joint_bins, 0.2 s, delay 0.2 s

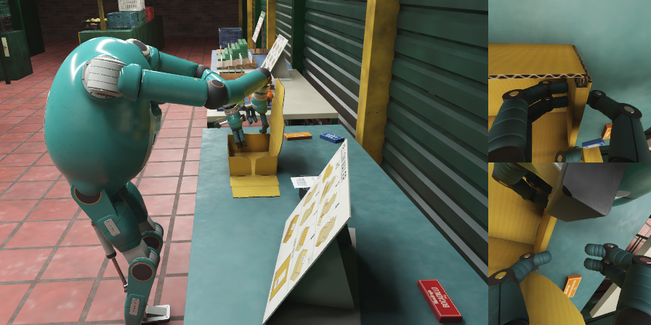R joints 90 6 -56 50 79 -77 -59, 520 172 880, -5 36 -93, -42 84 34, 45, tips 0 -35 134, 12 28 130, -12 27 130. L joints 68 47 -65 112 52 -90 -17, 460 137 814, 27 8 -96, 4 99 9, 7, tips 0 16 130, 12 -9 130, -12 -8 131. Torso joints 463. Base. Camera 347 -1523 1410, 6 92 -37, 100 -7 -1

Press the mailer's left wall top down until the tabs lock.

114 157 132 173 124 122 157 82 128 132 125 128 128 128 128 128 128 128 128 128 127 128 128 128 50 128 131 128 128 123 128 128 122 128 128 128 128 128
